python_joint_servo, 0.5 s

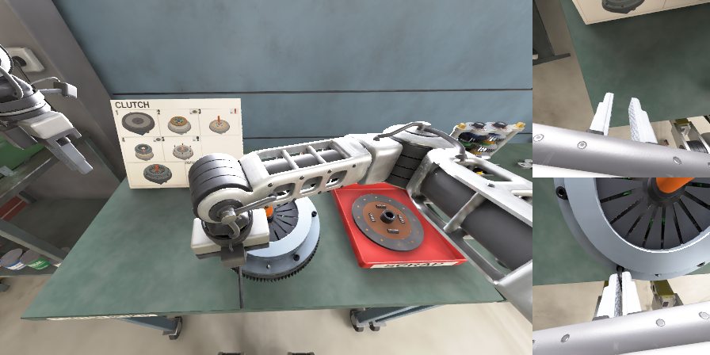R joints 80 4 -88 116 -100 95 102, 260 55 136, 3 1 -100, 18 -98 -1, 5. L joints 85 73 -71 95 -90 105 1, 419 419 232, 0 0 -100, -34 -94 1, 24. Torso joints 469. Base. Head 0 45. Camera 121 0 494, 71 0 -71, 0 -100 0
right.servo_j([1.393, 0.062, -1.539, 2.029, -1.752, 1.666, 1.776])
right.gripper.move(0.005)
left.servo_j([1.478, 1.282, -1.232, 1.656, -1.570, 1.825, 0.020])
left.gripper.move(0.024)
torso.move(0.469)
base.move(0.000, 0.000, 0.000)
head.move(0.001, 0.786)

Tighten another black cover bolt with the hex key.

right.servo_j([1.407, 0.060, -1.518, 2.031, -1.729, 1.681, 1.779])
right.gripper.move(0.000)
